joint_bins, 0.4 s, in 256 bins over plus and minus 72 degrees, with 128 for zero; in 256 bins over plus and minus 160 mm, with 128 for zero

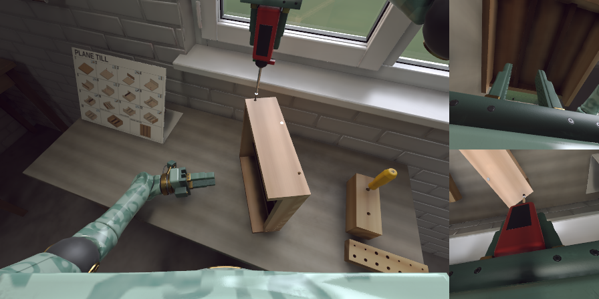R joints 102 10 -81 56 138 -131 111, 564 -89 469, 0 0 -100, 30 95 0, 42. L joints 20 10 -23 47 144 -90 -5, 412 43 102, 12 -99 1, -1 1 100, 38. Torso joints 436. Base. Head 0 55. Camera 109 0 703, 57 0 -82, 0 -100 0

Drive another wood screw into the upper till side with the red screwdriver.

127 129 128 129 126 129 127 74 128 128 128 128 128 128 128 89 128 128 128 128 128 128
